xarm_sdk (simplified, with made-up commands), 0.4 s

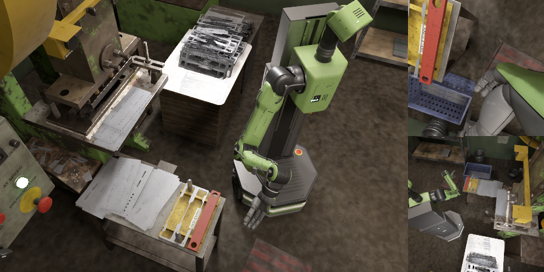R 518 -413 810, 62 -73 -28, -18 21 -96, 72, tips 15 3 124, 21 90 126, 4 90 125, -12 91 121. Base. Camera 956 -687 1978, -59 14 -79, 21 98 1
arm.set_servo_cartesian([518.4, -412.7, 809.9, -106.2, 0.2, -139.7])
arm.set_gripper_position(635)
arm.move_thumb(15.0, 3.5, 124.2)
arm.move_index(21.4, 90.3, 125.5)
arm.move_middle(3.7, 90.2, 125.0)
arm.move_ring(-12.3, 90.9, 121.3)
base.move(0.0, 0.0, 0.0)

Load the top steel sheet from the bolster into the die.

arm.set_servo_cartesian([517.2, -413.8, 809.9, -106.2, 0.3, -139.7])
arm.set_gripper_position(631)
arm.move_thumb(15.1, 3.8, 124.4)
arm.move_index(21.3, 89.4, 125.3)
arm.move_middle(3.8, 90.6, 124.8)
arm.move_ring(-12.2, 90.1, 121.6)
base.move(10.1, -0.6, -6.9)
